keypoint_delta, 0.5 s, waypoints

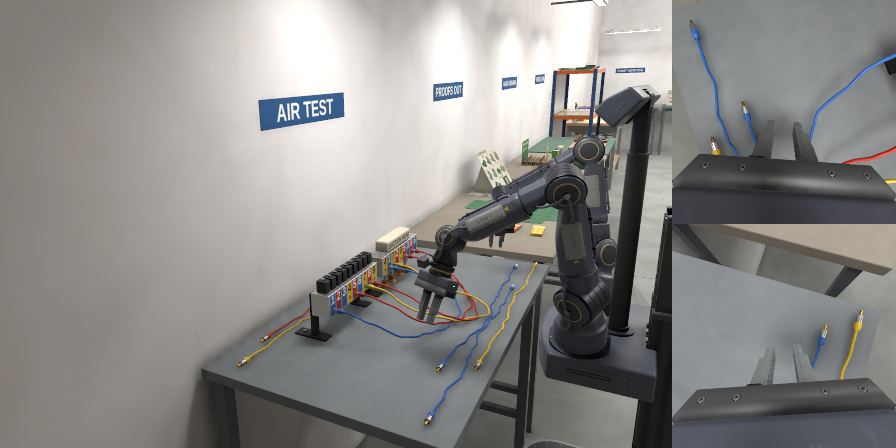R 586 637 1888, 6 91 41, 99 0 -15, 24. L 219 637 1284, -34 91 -24, -58 0 82, 24. Base. Camera 746, -1 27 96, 100 4 0

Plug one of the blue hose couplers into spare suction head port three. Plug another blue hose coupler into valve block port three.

R562565512545499505533499471 L517564438516499460540499485
